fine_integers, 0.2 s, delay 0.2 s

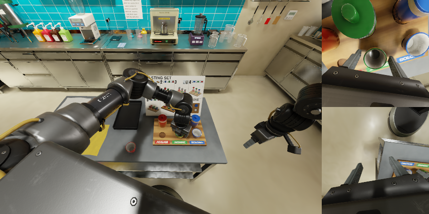R 485 -310 193, 0 0 -100, -63 77 0, 76. L 495 33 52, 14 -4 -99, -21 -98 1, 78. Base. Head 20 49. Camera 124 27 704, 62 23 -75, 34 -94 0
48470,-31025,19259,-10580,29556,43,7643,49535,3312,5225,30953,-3321,2185,7814,0,0,0,3494,8513

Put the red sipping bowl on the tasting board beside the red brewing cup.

48468,-31004,19268,-10581,29556,43,7643,48857,4268,8491,30937,-3522,2107,7814,0,3,1,3489,8513
